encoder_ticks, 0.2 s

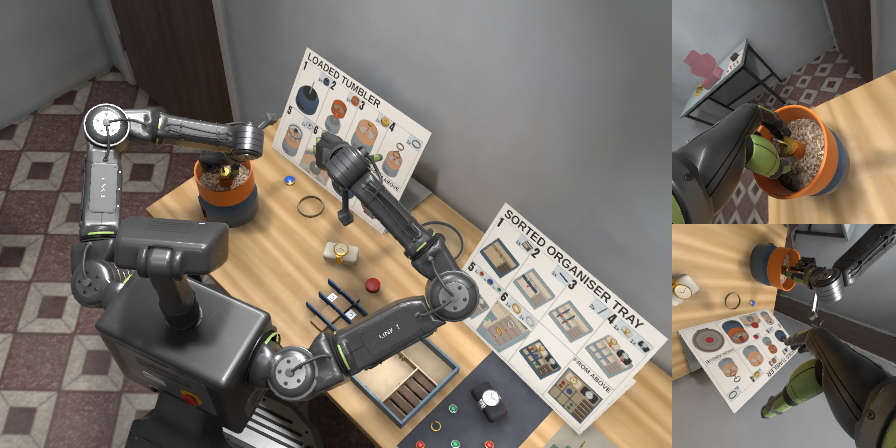R joints 114 43 -73 109 88 -74 -46, 497 -114 358, 82 -17 -55, -1 95 -31, 96, tips 15 -12 123, 21 106 124, 4 106 125, -13 107 122, -28 104 102. L joints 121 28 -119 100 92 -105 143, 479 221 146, 1 4 -100, -14 -99 -4, 32, tips 15 -24 125, 24 -70 126, 6 -71 125, -10 -40 66, -22 -39 59. Torso joints 318. Base. Camera -410 -533 1522, 51 26 -82, 44 -90 -1
3347,2541,1220,3285,3049,1204,1529,96,15,-12,123,21,106,124,4,106,125,-13,107,122,-28,104,102,3421,2365,688,3183,3092,854,3677,32,15,-24,125,24,-70,126,6,-71,125,-10,-40,66,-22,-39,59,318,0,0,2048

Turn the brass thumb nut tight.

3347,2541,1221,3285,3049,1204,1529,96,15,-12,123,21,106,124,4,106,125,-13,107,122,-28,104,102,3419,2364,690,3179,3098,850,3686,31,15,-24,125,24,-70,126,6,-71,126,-10,-40,66,-21,-39,59,318,0,0,2048
